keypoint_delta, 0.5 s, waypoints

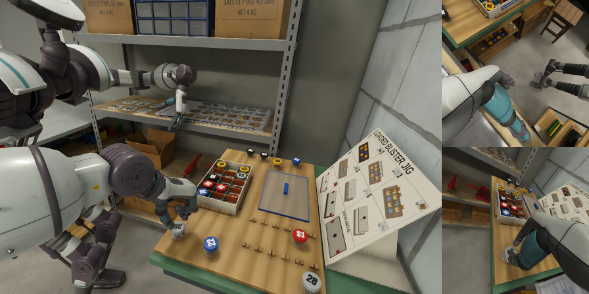R -101 438 435, -3 100 3, 76 0 65, 11, tips 21 36 153, 23 81 155, 9 54 93. L -280 368 1078, -73 67 13, -52 -67 52, 119, tips 21 14 152, 30 -130 154, 6 -130 154. Base. Camera 1352, 2 44 90, 100 -4 0

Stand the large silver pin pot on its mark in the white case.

R499512501504500503498500497t500504500i500496500m500500500 L500500500 B500500500
